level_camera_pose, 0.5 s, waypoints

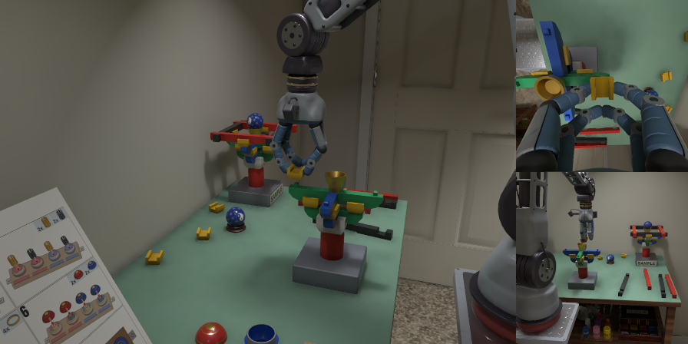R 81 259 816, -1 100 1, -93 -1 36, 26, tips 18 -20 147, 18 22 147, -18 6 143, -18 -6 142. Base. Camera 1263, -1 32 95, 100 2 0
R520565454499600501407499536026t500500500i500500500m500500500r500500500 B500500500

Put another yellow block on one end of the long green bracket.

R520569454498600501406498535011t500518493i500474489m500488494r500512494
